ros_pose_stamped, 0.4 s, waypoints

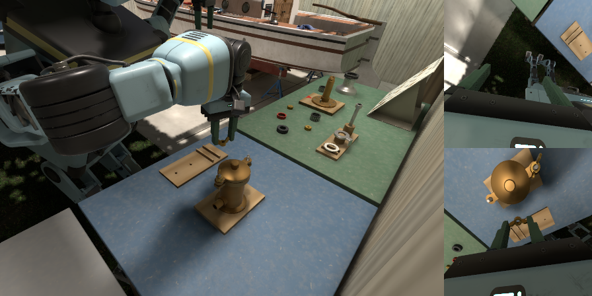R 471 -75 190, -1 1 -100, -70 -72 0, 37. L 253 350 367, 0 0 -100, 0 -100 0, 110. Base. Camera 605 -567 536, -21 77 -60, 95 30 5
right_pose: {position: {x: 0.4712, y: -0.0754, z: 0.1897}, orientation: {x: -0.926, y: 0.377, z: 0.008, w: 0.001}}
right_gripper: {position: 0.0367}
left_pose: {position: {x: 0.2530, y: 0.3501, z: 0.3666}, orientation: {x: -1.000, y: 0.000, z: 0.000, w: 0.000}}
left_gripper: {position: 0.1100}
base: {forward: 0.0000, left: 0.0000, turn_left: 0.000}

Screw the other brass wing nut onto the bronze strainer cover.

right_pose: {position: {x: 0.5402, y: -0.0733, z: 0.2041}, orientation: {x: -0.942, y: 0.335, z: 0.000, w: 0.002}}
right_gripper: {position: 0.0005}
left_pose: {position: {x: 0.2531, y: 0.3502, z: 0.3667}, orientation: {x: -1.000, y: 0.000, z: 0.000, w: 0.000}}
base: {forward: -0.0002, left: 0.0000, turn_left: 0.000}
